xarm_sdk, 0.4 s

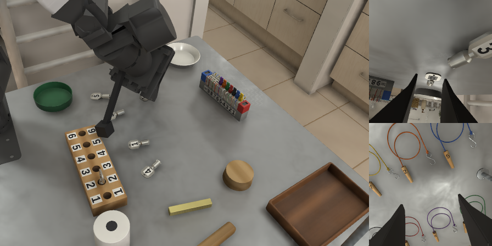R 399 -293 977, -2 3 -100, 2 100 3, 75. L 344 264 874, 59 33 -73, -50 87 -1, 36. Camera 112 -236 1369, 39 58 -72, 88 -46 11
right.set_servo_cartesian([399.3, -292.8, 977.4, 178.2, -1.3, 178.6])
right.set_gripper_position(850)
left.set_servo_cartesian([344.0, 264.5, 874.0, -179.3, 42.9, -149.6])
left.set_gripper_position(410)

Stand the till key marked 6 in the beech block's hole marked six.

right.set_servo_cartesian([399.3, -292.7, 977.4, 178.2, -1.3, 178.6])
left.set_servo_cartesian([344.3, 265.0, 873.6, -179.5, 43.0, -149.6])
left.set_gripper_position(203)
